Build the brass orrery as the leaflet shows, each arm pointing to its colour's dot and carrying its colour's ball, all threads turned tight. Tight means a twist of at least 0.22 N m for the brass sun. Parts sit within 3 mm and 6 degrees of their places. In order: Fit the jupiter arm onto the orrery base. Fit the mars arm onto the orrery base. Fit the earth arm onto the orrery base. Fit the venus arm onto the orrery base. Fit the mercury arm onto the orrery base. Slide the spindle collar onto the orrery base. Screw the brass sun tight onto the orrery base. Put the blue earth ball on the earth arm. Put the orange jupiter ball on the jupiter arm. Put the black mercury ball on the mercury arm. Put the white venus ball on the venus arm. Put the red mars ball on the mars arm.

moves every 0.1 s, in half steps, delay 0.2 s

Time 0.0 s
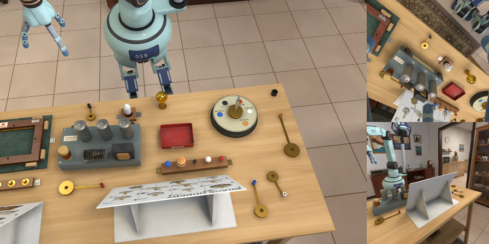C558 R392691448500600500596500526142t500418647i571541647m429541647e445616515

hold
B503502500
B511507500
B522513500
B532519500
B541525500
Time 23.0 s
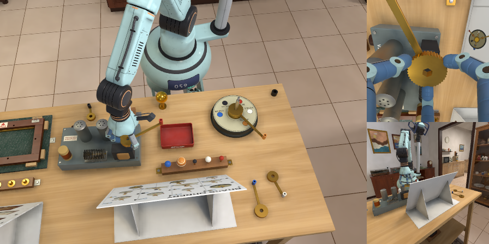C558 R461738382499600499466499406047t500468646i527515646m473515646e489625450

R598494547501484498500
R599494549501484498500
R599494549501482498500
R599494546501482498500
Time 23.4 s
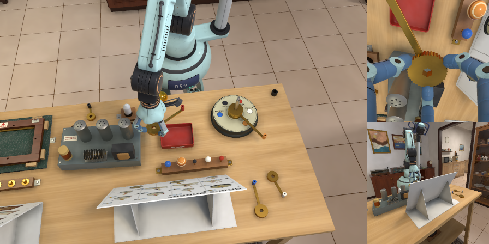C558 R482737393499600499479499402047t500468646i527515646m473515646e497619461

R599494546502482497500
R598494547502482497500
R596494546501482498500
R596496546501482498500
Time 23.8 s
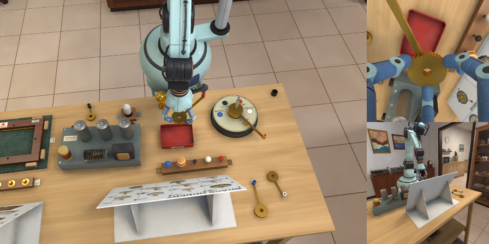C558 R502736403499600499491499400047t500468646i527516646m473515646e501617469

R601496547502482497500
R599494546502482497500
R602496545501482498500
R601498547501482498500
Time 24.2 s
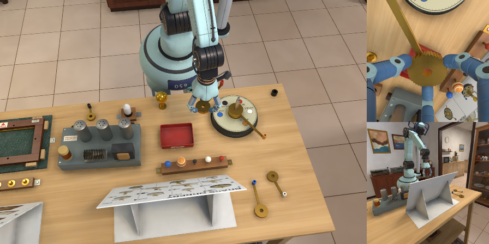C558 R526735415499600500506500400047t500468646i527515646m473515646e502615476

R596502546502484497500
R588506540502486497500
R572510532501490498500
R543516519501494498500
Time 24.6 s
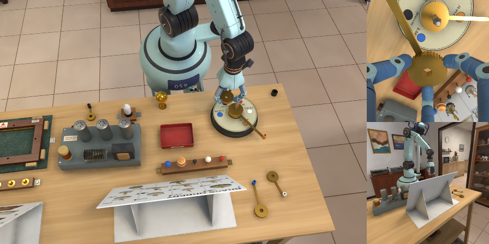C558 R547736426499600500519500402047t500468646i527516646m473515646e505616475

R519518508i481488492
R506512499
hold
hold
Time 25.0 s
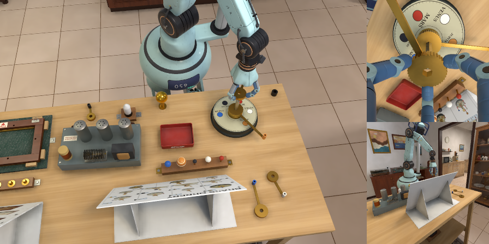C558 R555739429499600500523500403047t500468646i527515646m473515646e508617472

hold
R498504499501500498500
R500510497502500497500
R501518498
